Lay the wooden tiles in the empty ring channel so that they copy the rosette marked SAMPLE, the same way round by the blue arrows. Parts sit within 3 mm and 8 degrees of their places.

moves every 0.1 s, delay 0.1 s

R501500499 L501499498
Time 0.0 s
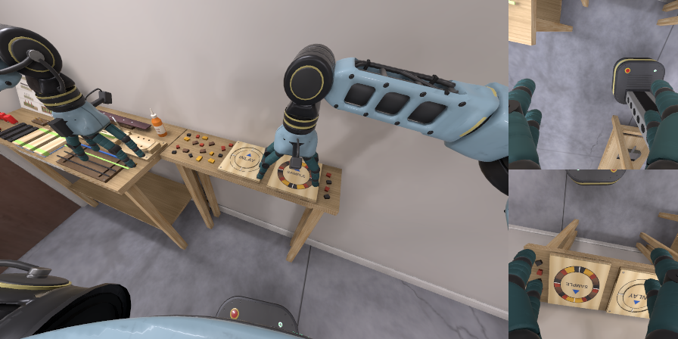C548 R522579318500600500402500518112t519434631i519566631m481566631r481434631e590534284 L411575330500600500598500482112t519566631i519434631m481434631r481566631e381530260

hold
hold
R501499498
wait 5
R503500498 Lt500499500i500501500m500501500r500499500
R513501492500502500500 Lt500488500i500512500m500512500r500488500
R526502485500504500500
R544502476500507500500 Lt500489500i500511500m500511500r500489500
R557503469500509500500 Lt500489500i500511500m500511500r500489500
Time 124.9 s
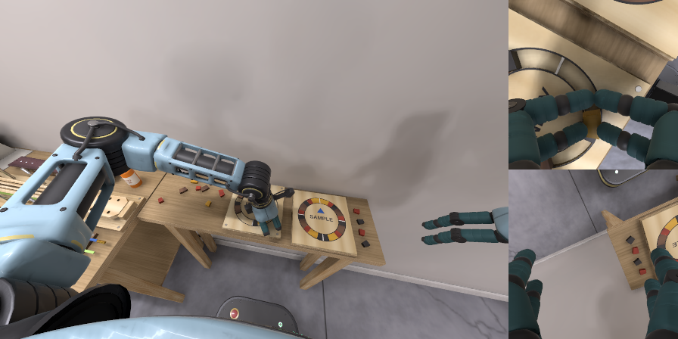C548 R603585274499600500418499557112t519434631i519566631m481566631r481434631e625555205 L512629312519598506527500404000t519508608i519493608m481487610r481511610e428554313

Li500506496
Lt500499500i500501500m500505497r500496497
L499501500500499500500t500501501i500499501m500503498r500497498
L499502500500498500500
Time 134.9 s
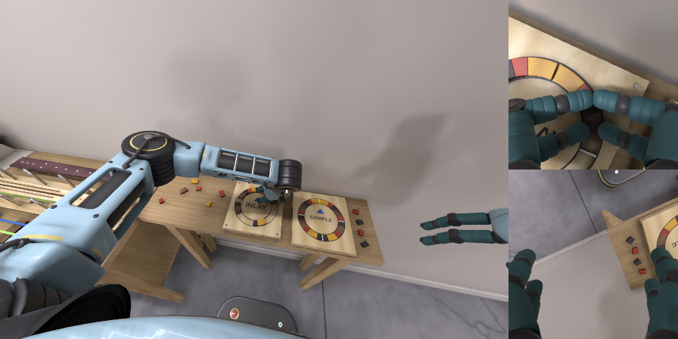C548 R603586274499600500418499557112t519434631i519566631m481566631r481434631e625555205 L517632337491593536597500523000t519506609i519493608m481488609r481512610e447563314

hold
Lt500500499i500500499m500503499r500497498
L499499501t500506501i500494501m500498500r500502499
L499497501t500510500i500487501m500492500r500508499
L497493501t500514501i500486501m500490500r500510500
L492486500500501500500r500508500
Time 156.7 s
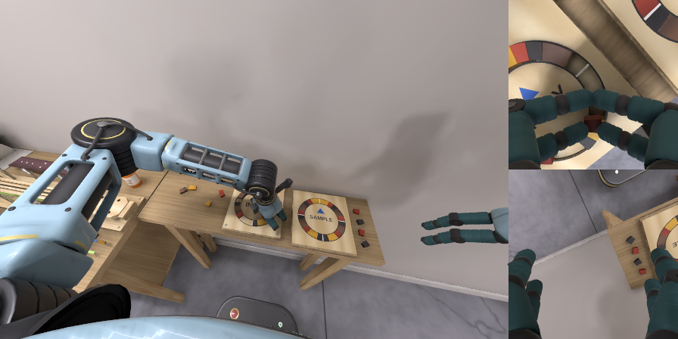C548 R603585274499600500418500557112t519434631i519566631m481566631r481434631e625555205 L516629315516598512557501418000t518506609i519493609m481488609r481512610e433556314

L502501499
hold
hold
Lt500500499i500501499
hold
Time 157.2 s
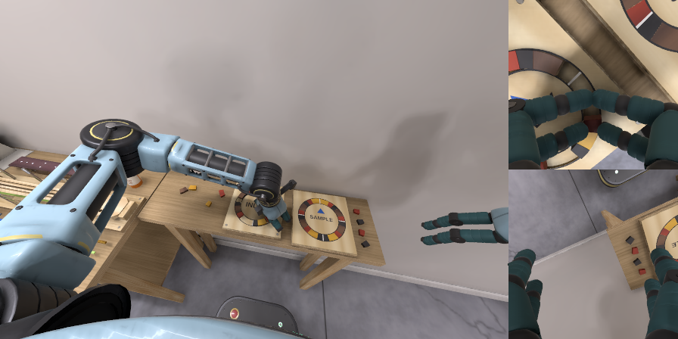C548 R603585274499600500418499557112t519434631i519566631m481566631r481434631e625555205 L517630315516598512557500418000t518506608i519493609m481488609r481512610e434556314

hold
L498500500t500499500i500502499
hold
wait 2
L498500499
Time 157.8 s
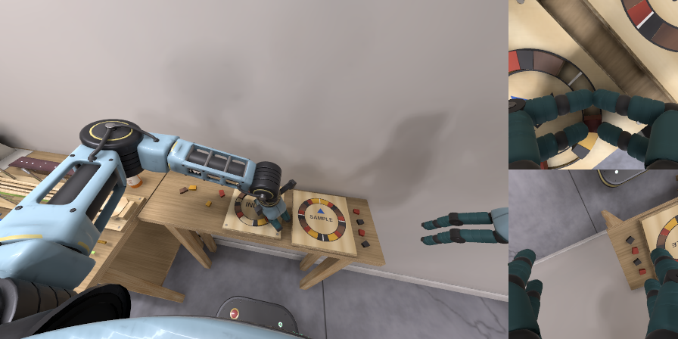C548 R603585274499600500418499557112t519434631i519566631m481566631r481434631e625555205 L516630315516598512557500418000t518506609i519493609m481488609r481512610e433556314

L498501499500501500500
L498503499e501499500
L499505499e502500500
L499505499e502501500
L499505499e501502500
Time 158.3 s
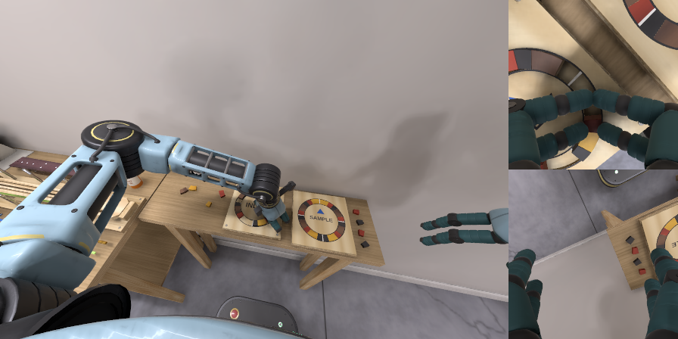C548 R603586274499600500418499557112t519434631i519566631m481566631r481434631e625555204 L516632315516598511556500417000t518506609i519493609m481488609r481512610e434557314

L498503500e500502500
L497502501
L498501499
L499501498500501500500
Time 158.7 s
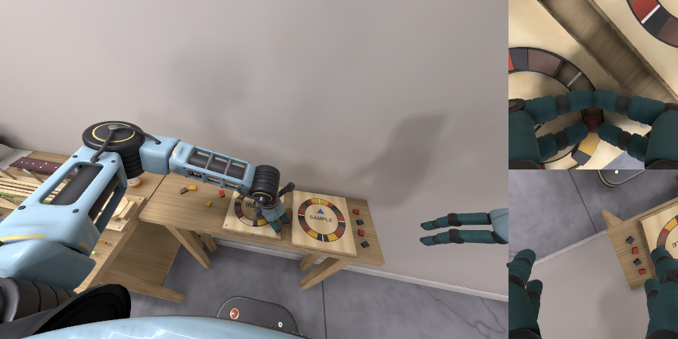C548 R603586274499600500418499557112t519434631i519566631m481566631r481434631e625555205 L516633316516598512556500417000t518506609i519493609m481488609r481512609e433557314

L498502497500503500500
L497501498500504500500
L497501498500504500500
hold
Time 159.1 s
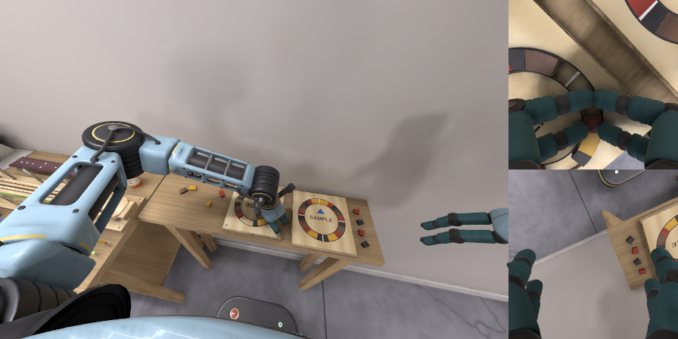C548 R603586274499600500418499557112t519434631i519566631m481566631r481434631e624555205 L516633315517598511553500415000t518506609i519493609m481488609r481512609e433557314

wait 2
L498500499t500499499i500501499
L498499499t500503500i500497500m500500499r500500499
L498496499t500510500i500490500m500495499r500506499
L497493499t500514501i500486501m500491500r500510500
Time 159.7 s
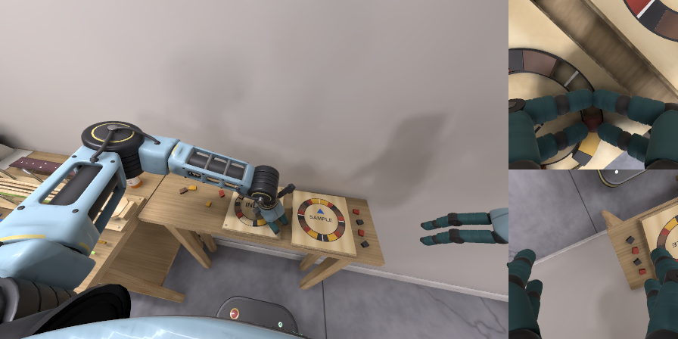C548 R602586274499600500418499557112t519434631i519566631m481566631r481434631e625555205 L515633315517598510552500415000t518507609i519491609m481487609r481512609e433557314

L493485501500501500500t500513500m500491500
L486481504499503502500
L472485509498506504500i500497500
L459492515497509505500t500501500
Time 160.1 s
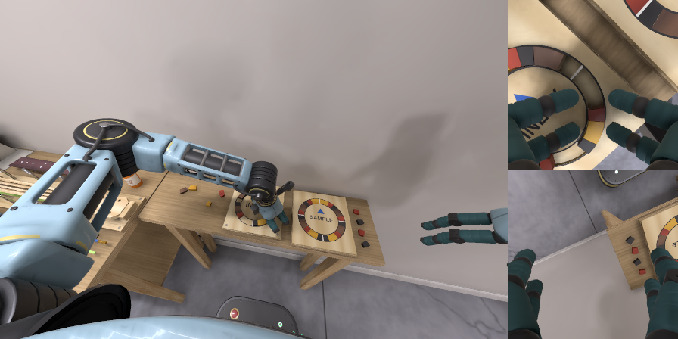C548 R603586274499600500418499557112t519434631i519566631m481566631r481434631e625555205 L513628316516598510550501414027t518522609i519479610m481479609r481521609e428554313

L445498520496513507500
L435501525496515509500
L429501527496516510500
L426501528496516511500
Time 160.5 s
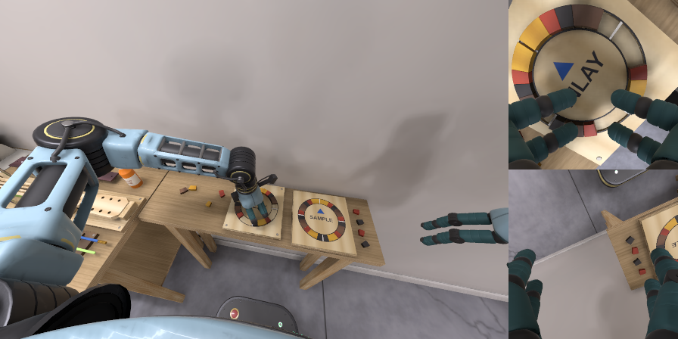C548 R603586274499600500418499557112t519434631i519566631m481566631r481434631e625555205 L494627323509600504536500407028t518522609i519478609m481478609r481522609e414552308

L426500528496517512500e466493481
L425500529497517512500e472492482
Re501499501 L425499531498517512500
L426499532499516512500
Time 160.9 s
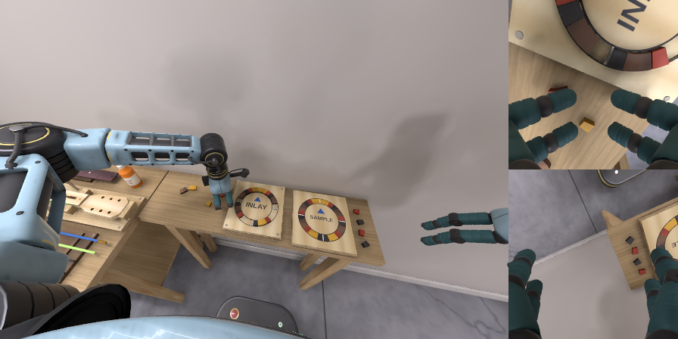C548 R603585274499600500418499557112t519434631i519566631m481566631r481434631e625555205 L468627333496600499517500401028t518522609i519478609m481478609r481522609e403550301

L428502531499516512500
L433506529500514511500
L446509524500512509500
L459510518500509508500
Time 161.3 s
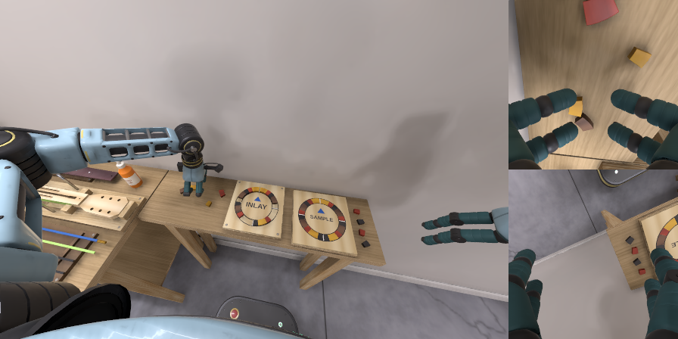C548 R603585274499600500418499557112t519434631i519566631m481566631r481434631e625555205 L444628344484599500499500400028t518522609i519478609m481478609r481522609e397550297

L476507511
L488504505501503503500
hold
L499500499
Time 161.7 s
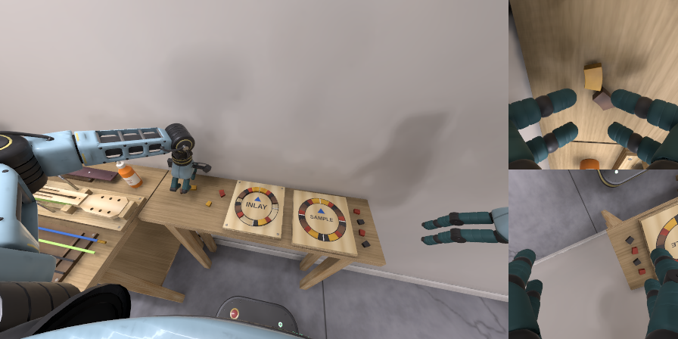C548 R603585274499600500418499557112t519434631i519566631m481566631r481434631e625555204 L436630348479598501492499400028t518522609i519478609m481478609r481522609e397551296

hold
hold
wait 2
L501499499
hold
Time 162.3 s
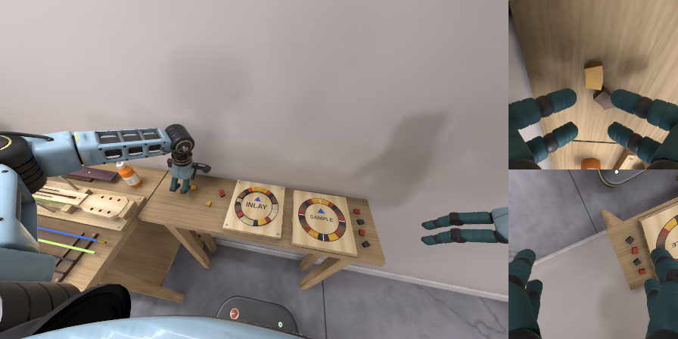C548 R603585274500600500418500557112t519434631i519566631m481566631r481434631e625555205 L436630348479598502492500400028t518522609i519478609m481478609r481522609e397551296

hold
hold
hold
L499508499500499500500t500495500i500505500m500505500r500495500
L499516498
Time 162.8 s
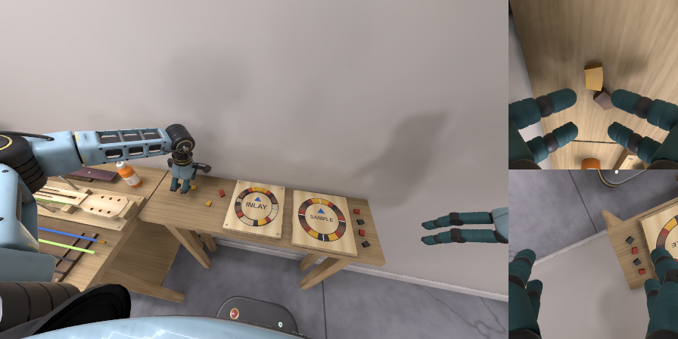C548 R603585274500600500418500557112t519434631i519566631m481566631r481434631e625555205 L436630348479598502492500400027t518522609i519478609m481478609r481522609e397551296

L499517498t500495500i500505500m500505500r500495500
L500513499t500495500i500505500m500505500r500495500
L499507499t500495500i500505500m500505500r500495500
L499503499t500495500i500505500m500505500r500495500
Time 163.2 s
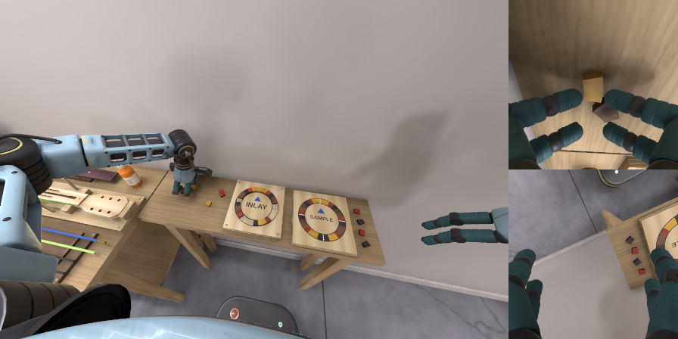C548 R603585274500600500418500557112t519434631i519566631m481566631r481434631e625555204 L436636348479598501493500400013t518514609i519485609m481485609r481515609e398553297

Lt500495500i500505500m500505500r500495500
Lt500501500i500501500m500505500r500495500
Lt500501500i500500499m500505500r500495500
Lm500505500r500495500
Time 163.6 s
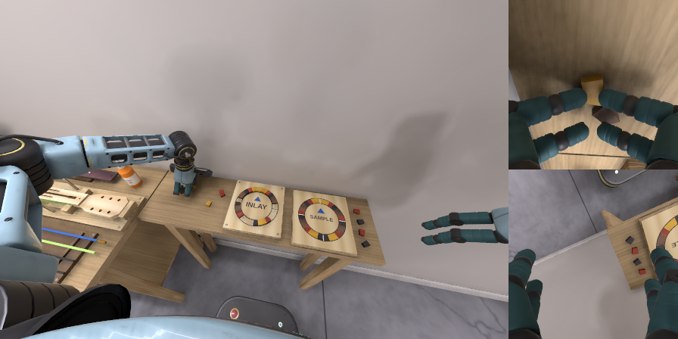C548 R603585274499600500418499557112t519434631i519566631m481566631r481434631e625555205 L436636348479598501493500400009t518513609i519487610m481490609r481509609e398553297

Lm500505500r500495499
Lt500499500i500502499m500500499r500499499
L500498499t500498499i500504498m500502498r500498497
L501495499i500505498m500502497r500497497
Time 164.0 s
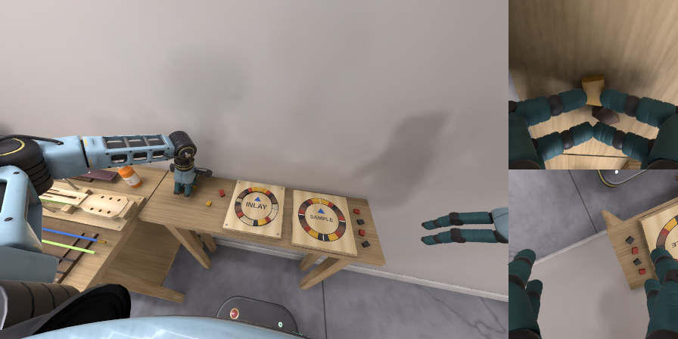C548 R603585274499600500418499557112t519434631i519566631m481566631r481434631e625555205 L436636348479598501493500400009t518513609i519488609m481493609r481507609e398553297

L505486497500501500500t500497499m500503498
L510477493500503500500t500497498i500505497m500503498r500497498
L521474486500507500500i500504498m500502499r500498499
L532476479500511500500t500498498
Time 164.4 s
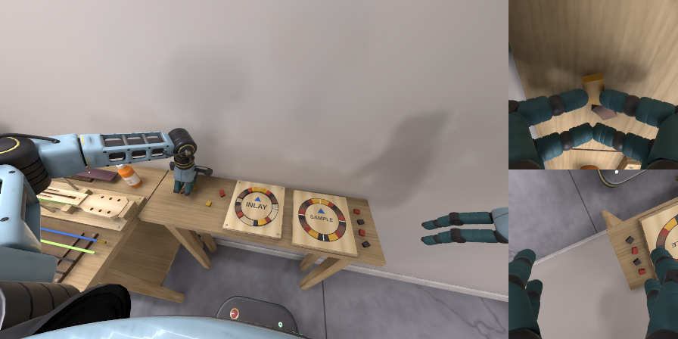C548 R603585274500600500418500557112t519434631i519566631m481566631r481434631e625555204 L439631347479598502490500400008t518512609i519488609m481493608r481506608e397551296

L543484473500514500500t500497498
L551492468499516500500i500505496m500503498r500497498e517493514
L556498466499518500500i500506496r500496497e525493519
L557500464499519500500t500496498m500504497
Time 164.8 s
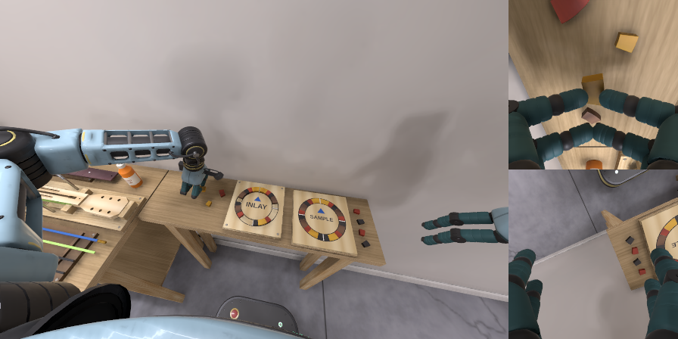C548 R603585274500600500418500557112t519434631i519566631m481566631r481434631e625555205 L454626338479598506474500404008t519512609i519488609m481493608r481506608e402548301

L558500463500519500500i500507495m500505497r500495497
L557500463500518499500
L555502465499517499500m500504497
L551505468499516499500
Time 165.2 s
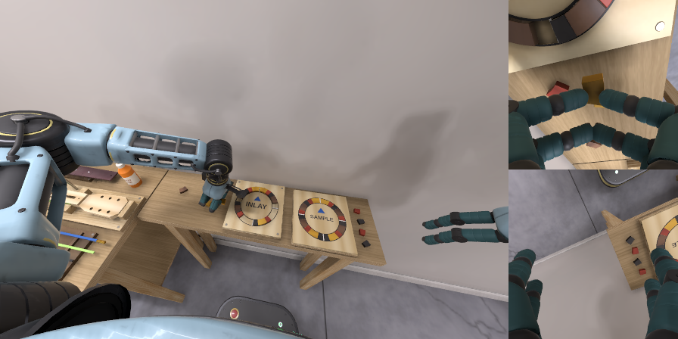C548 R603585274500600500418500557112t519434631i519566631m481566631r481434631e625555205 L474625325481598511453500412008t519512609i519488609m481494608r481506608e415547308

L542508474499513499500
L531509480500510499500
L518507488500506499500
Li500506496m500503498r500497498
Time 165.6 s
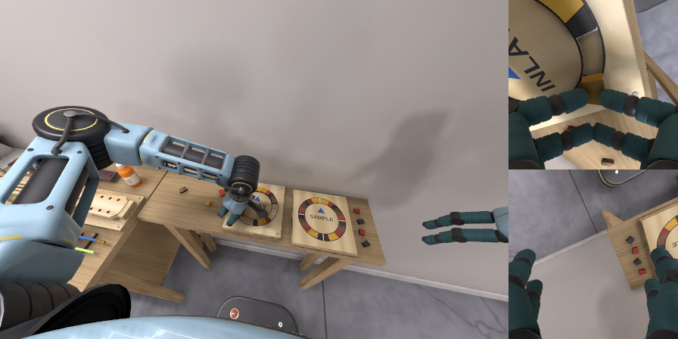C548 R603585274499600500418500557112t519434631i519566631m481566631r481434631e625555205 L488628317482598513440500420008t519512609i519488609m481494608r481506608e425549312

Lt500498499i500504497m500501499r500499499
hold
hold
L499500499i500503498
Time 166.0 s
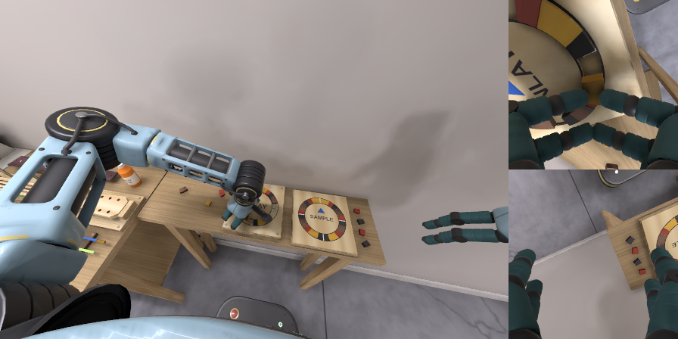C548 R603585274499600500418499557112t519434631i519566631m481566631r481434631e625555205 L489629316483598513439500421008t519513609i519488609m481493608r481506608e426549312

hold
hold
L498500499
hold
L498500499
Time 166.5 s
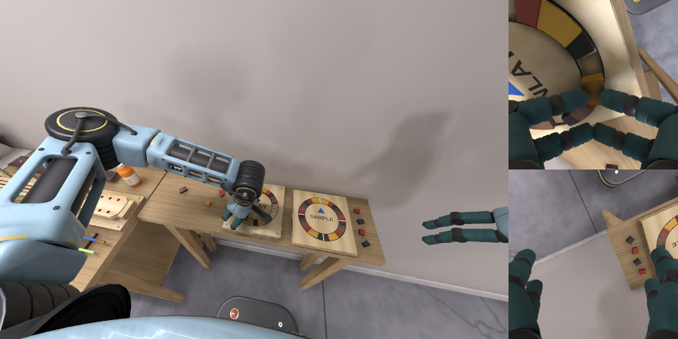C548 R603585274499600500418499557112t519434631i519566631m481566631r481434631e625555205 L489629316483598513439500421008t519513609i519488609m481493608r481506608e426550312

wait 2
L499501500500502500500
L498502500500503500500
L498504500
L498505499
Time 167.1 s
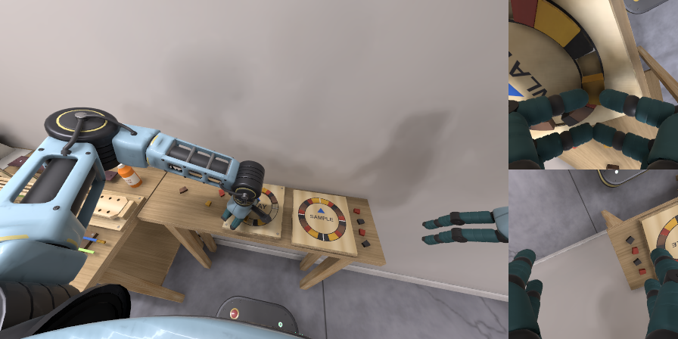C548 R603585274499600500418499557112t519434631i519566631m481566631r481434631e625555205 L489629316483598513437500422008t519513609i519488609m481493608r481506608e426550312

L499505499
L500504499
L500503501
L500502501
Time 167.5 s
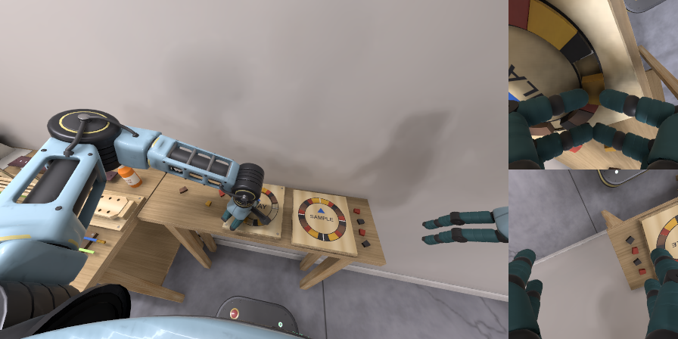C548 R603585274499600500418499557112t519434631i519566631m481566631r481434631e625555205 L489631316483598513437500422008t519512609i519488609m481493608r481506608e426551312

L499502500500501500500i500504497
L497502498i500504498
L497501499500503500500
L497501501500503500500
